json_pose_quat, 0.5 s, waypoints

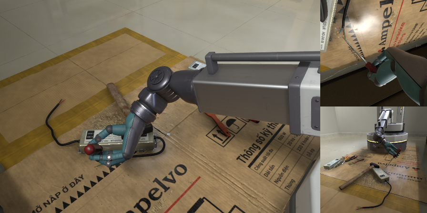R 697 272 164, 60 78 -18, -60 29 -75, 13, tips 15 33 121, 20 61 122, 5 61 122, -13 58 119, -28 59 107. Camera 325 434 655, 51 -53 -68, -72 -69 0
{"arm": {"position": [0.697, 0.272, 0.164], "rotation": [0.642, -0.596, 0.483, 0.018], "gripper": 0.013, "thumb": [0.015, 0.033, 0.121], "index": [0.020, 0.061, 0.122], "middle": [0.005, 0.061, 0.122], "ring": [-0.013, 0.058, 0.119], "little": [-0.028, 0.059, 0.107]}}

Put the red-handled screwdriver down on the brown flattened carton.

{"arm": {"position": [0.711, 0.244, 0.169], "rotation": [0.754, -0.349, 0.552, -0.078], "gripper": 0.000, "thumb": [0.016, 0.071, 0.100], "index": [0.020, 0.034, 0.112], "middle": [0.005, 0.047, 0.116], "ring": [-0.012, 0.052, 0.117]}}
